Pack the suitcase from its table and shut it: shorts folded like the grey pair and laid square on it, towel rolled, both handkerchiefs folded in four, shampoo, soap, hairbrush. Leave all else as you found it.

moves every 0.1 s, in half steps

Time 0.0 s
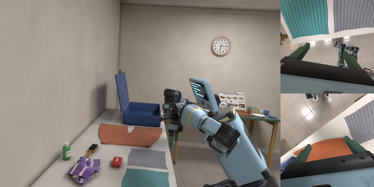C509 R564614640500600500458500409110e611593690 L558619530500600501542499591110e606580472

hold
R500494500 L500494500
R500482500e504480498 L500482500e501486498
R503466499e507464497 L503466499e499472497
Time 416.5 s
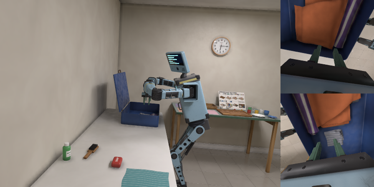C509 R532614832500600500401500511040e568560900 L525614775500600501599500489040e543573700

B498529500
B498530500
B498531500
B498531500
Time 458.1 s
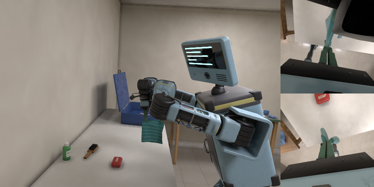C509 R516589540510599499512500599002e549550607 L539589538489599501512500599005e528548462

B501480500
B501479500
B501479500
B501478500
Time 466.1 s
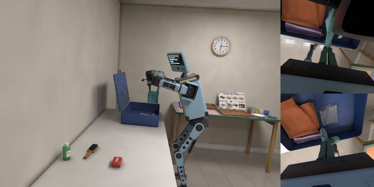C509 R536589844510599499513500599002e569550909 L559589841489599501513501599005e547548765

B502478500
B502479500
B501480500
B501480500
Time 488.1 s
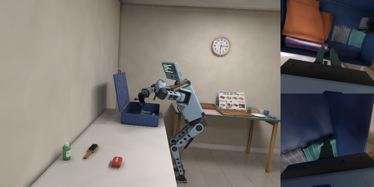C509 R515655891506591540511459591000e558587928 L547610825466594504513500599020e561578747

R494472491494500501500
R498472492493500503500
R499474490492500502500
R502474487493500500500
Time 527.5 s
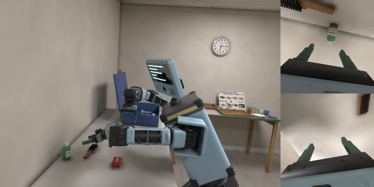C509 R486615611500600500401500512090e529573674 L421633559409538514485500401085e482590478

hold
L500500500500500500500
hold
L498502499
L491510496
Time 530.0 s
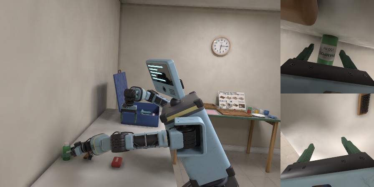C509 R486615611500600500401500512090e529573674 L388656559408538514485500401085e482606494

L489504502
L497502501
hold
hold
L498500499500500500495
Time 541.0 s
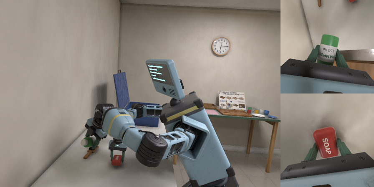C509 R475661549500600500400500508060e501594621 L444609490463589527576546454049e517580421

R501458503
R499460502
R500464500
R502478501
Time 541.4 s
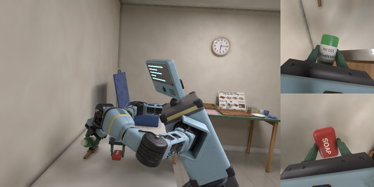C509 R475653550500600500400500508060e501589622 L444609490463589527576546454049e517580421

hold
hold
hold
R501484510500494500500 L505498511502498497500
R503464524500486500500 L510498524504494493500
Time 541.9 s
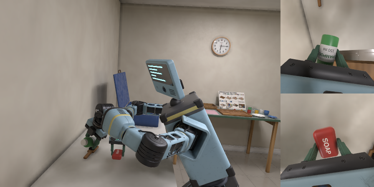C509 R475651550500600500400500506060e501588623 L444609491463589527577546455049e517580422

R507444541500478500500 L516500537507492490500
R509434552501472498500 L519500547509490487500
R507432555500470500500 L520498549509490487500e482486517
R507436555500470500500 L521498548509490487500
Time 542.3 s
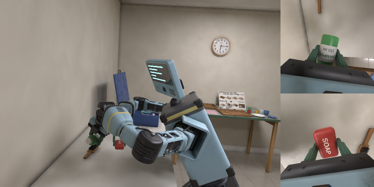C509 R476639559500600500401500489060e504581633 L448609499468590530583542462049e513578425

R507444555501468498500 L519498547512490486500
R508450553501468498500 L518500546512490486500
R506460552500470500500 L516500544508492488500
R506466552500470500500 L517498543506494492500
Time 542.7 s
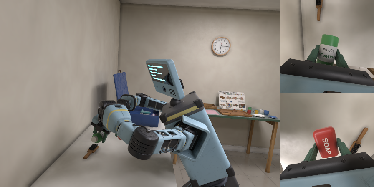C509 R478626572500600500407500463060e508577644 L452609510476591535590535472049e508577429

R505470554501470498500 L515498542504496493500
R507472555501468498500 L515498539503496492500
R505474554500468500500 L515500539502496494500
R505474554500470500500 L514498541503496495500e484488520
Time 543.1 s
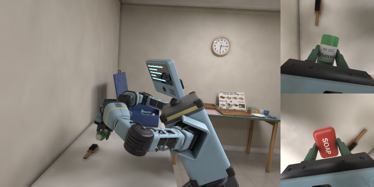C509 R479620584500600500419500442060e512576653 L455609519479591536592531476049e504576433

R505474554500470500500 L515498539503496495500e487484520
R505478554500470500500 L514498536503496495500
R503480553500468500500 L513500535502498494500
R503480553500468500500e525492531 L512498537503498492500
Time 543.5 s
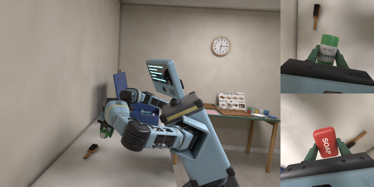C509 R480615596500600500435499424060e518576662 L459609528482591538594527479049e501573438

R503484553501470498500 L513498535504496493500
R503488553500470500500 L511498534503496495500
R503490553500470500500 L512500532503496495500
R502492552502470501500 L510498531503496495500
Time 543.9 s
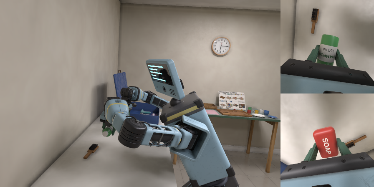C509 R481612608500600499454500411060e524576669 L461609535485591539596523483049e498572442

R501496542502476501500 L509498526502496494500
R502498530501482498500 L506498516
R500498514 L502500508501500498500
R501498503500498500500
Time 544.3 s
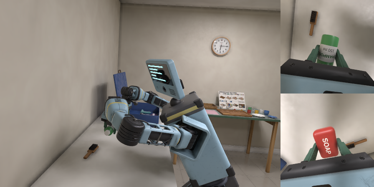C509 R481612615501600500467500406060e527577673 L462609539487591540597521484049e496572445

hold
L501498498
hold
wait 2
B500499500
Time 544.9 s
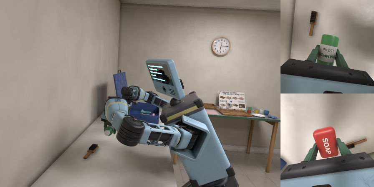C509 R481612614500600500467500406060e527577673 L462609539487591540597521484049e496572445

B500498500
B500496500
B500495500
B500494500
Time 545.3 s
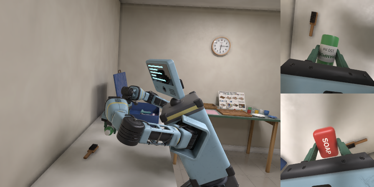C509 R481612616500600500467500406060e527577674 L463609540487591540597521484049e496572446

B500493500
B499491500
B499490500
B500489500
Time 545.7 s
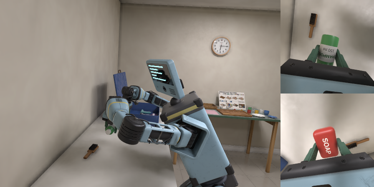C509 R482612619500600500467500406060e528577678 L463609544487591540597521484049e497572450

B500488500
B499487500
B499485500
B500484500
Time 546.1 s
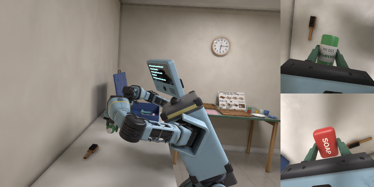C509 R483612625500600500467500406060e529577684 L465609550487591540597521484049e498572456

B500483499
B499482499
B499481500
B499480500
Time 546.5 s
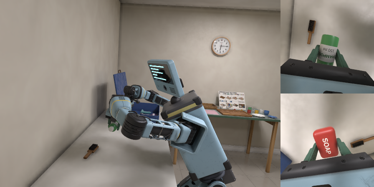C509 R485612633500600500467500406060e531577692 L466609558487591540597521484049e500572464

B499478500
B499477500
B499477500
B499476500
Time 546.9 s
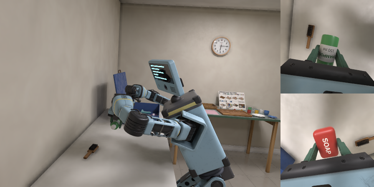C509 R487612643500600500467500406060e533577701 L468609567487591540597521484049e502572473

B499474500
B499473500
B499473499
B499472499
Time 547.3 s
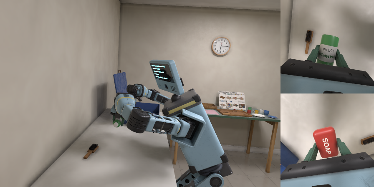C509 R489612654500600500467500406060e535577713 L470609579487591540597521484049e504572485

B499471500
B499470500
B499469500
B499468500
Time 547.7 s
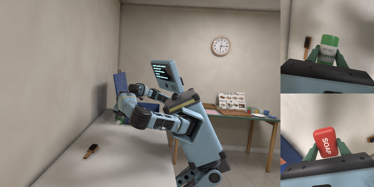C509 R492612667500600500467500406060e538577726 L473609592487591540597521484049e506572498

B499467500
B499466499
B499466499
B499465500
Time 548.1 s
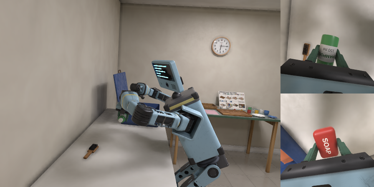C509 R494612680500600500467500406060e541577740 L475609605487591540597521484049e509572512

B499465500
B499464500
B498464499
B498463499
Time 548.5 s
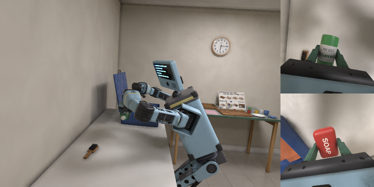C509 R498612697500600500467500406060e544577756 L479609622487591540597521484049e512572528

B499462500
B499461500
B499461500
B498462499
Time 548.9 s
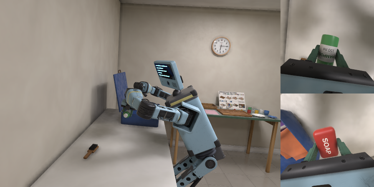C509 R501612714500600500466500406060e548577772 L482609639487591540597521484049e515572545

B498461499
B499460500
B499460500
B499460500
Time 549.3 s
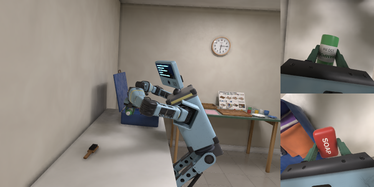C509 R505612731500600500466500406060e551577789 L486609656487591540596521484049e519572562

B498459500
B498459500
B498459499
B499459499
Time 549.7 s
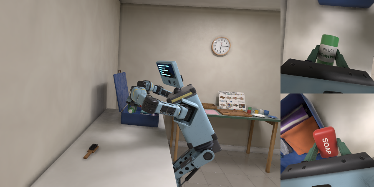C509 R509612749500600500466500406060e555577807 L490609674487591540596521484049e522572579

B499459500
B499459500
B498459499
B498459499
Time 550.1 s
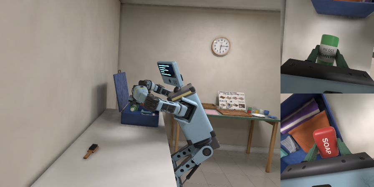C509 R512612767500600500466500406060e559577825 L493609692488591540596521483049e526572597

B498458500
B499459500
B499459500
B499460499
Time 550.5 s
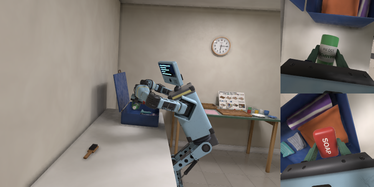C509 R516612785500600500466500406060e563577843 L497609710488591540596521483049e529572615

B498460499
B498459500
B499460500
B499460500
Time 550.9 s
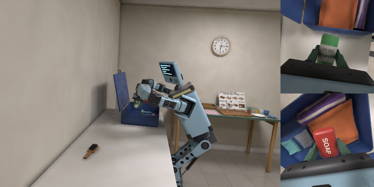C509 R520612802500600500466500406060e567577860 L501609727488591540596521483049e533572633

B499461499
B498462500
B498462500
B499462500
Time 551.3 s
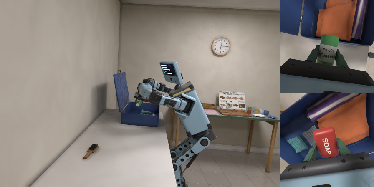C509 R524612819500600500466500406060e570577877 L504609744488591540596521483049e536572649

B499463499
B499464499
B499464500
B498464500
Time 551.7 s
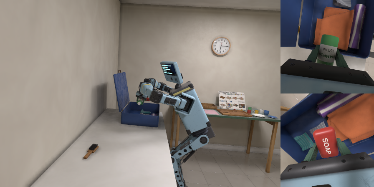C509 R527612835500600500466500406060e574577893 L507609760488591540596521483049e539572665

B498464500
B499466499
B499467499
B499467500
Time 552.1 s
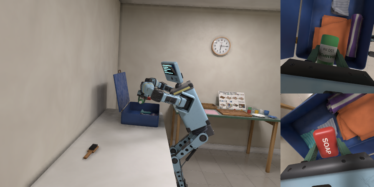C509 R530612850500600500465500406060e577577908 L510609775488591540596521483049e542572680

B499468500
B499469500
B499469500
B499470500
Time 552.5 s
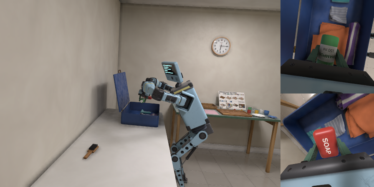C509 R533612864500600500466500406060e580577921 L513609789488591540596521483049e545572694

B499472499
B499473499
B499473500
B499474500
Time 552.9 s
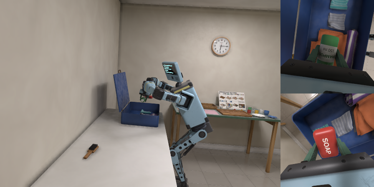C509 R536612876500600500465500406060e583577934 L516609801488591540596521483049e548572706

B499475500
B499476500
B499478500
B499479500
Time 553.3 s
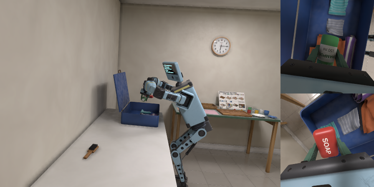C509 R538612886500600500465500406060e585577944 L518609811488591540596521483049e550572716

B499479500
B499480500
B500482499
B500483499
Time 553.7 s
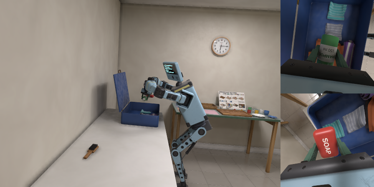C509 R540612895500600500465500406060e587577952 L520609820488591540596521483049e552572725

B499484500
B499485500
B500486500
B500487500
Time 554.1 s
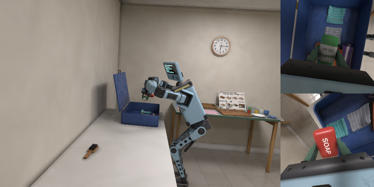C509 R542612901500600500465500406060e589577959 L522609826488591540596521483049e553572732

B499489500
B499490500
B500491500
B500492500
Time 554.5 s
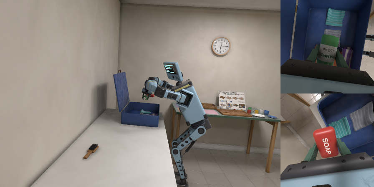C509 R543612905500600500465500406060e590577963 L522609830488591540596521483049e554572736

B500494500
B500495500
B500496500
B500497500
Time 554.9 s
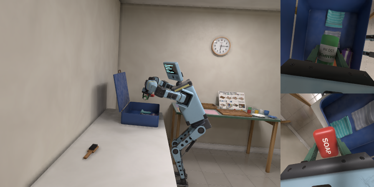C509 R543612908500600500465500406060e590577966 L523609833488591540596521483049e555572738

hold
hold
hold
L485502512
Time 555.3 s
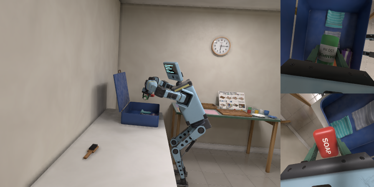C509 R543612908500600500465500406060e590577966 L523609833488591540596521483049e555572739

L469506528500498500500
L452514543499496497500
L442520548499494497500
L440528546499494497500
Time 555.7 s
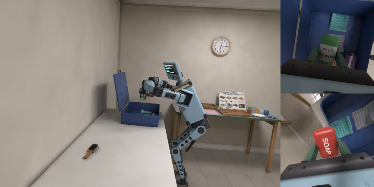C509 R543612908500600500465500406060e590577966 L513612842489591540597519485049e549573749

L445532543500494500500e477510552
L449536536500494500500e482512545
L453540531501494498500e484518542
L460548524499496497500e484522538
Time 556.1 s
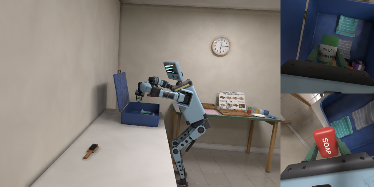C509 R543612908500600500465500406060e590576966 L502620850488591539598517489049e544577760

L463554519501498496500e488528533
L467562514501500496500e487532534
L471570512499500494500
L476576510499500494500
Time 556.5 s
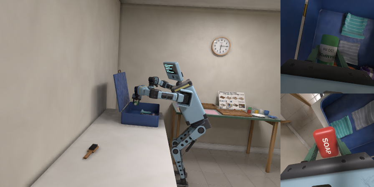C509 R543612908500600500465500406060e590577966 L495633854492592539599513489049e542584767

L481578507499500494500
L486576503
L492572502
L496558499e499524504
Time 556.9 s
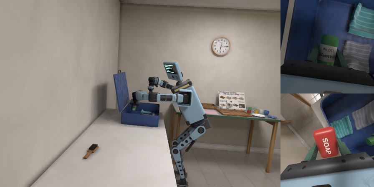C509 R543612908500600500465500406060e590577966 L491650855495592538599510489049e541594772

L496540499
L498518499
hold
L502500501
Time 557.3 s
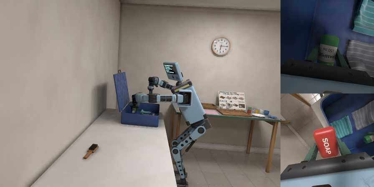C509 R543612908500600500465500406060e590577966 L491656855494592538599511489049e541596772

hold
L500500500
L500502500
L500508500
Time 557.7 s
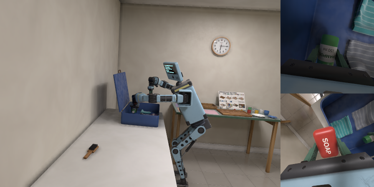C509 R543612908500600500465500406060e590577966 L491657855494592538599511489049e541596772

L500514500
L498518499
L498518499
L498518499
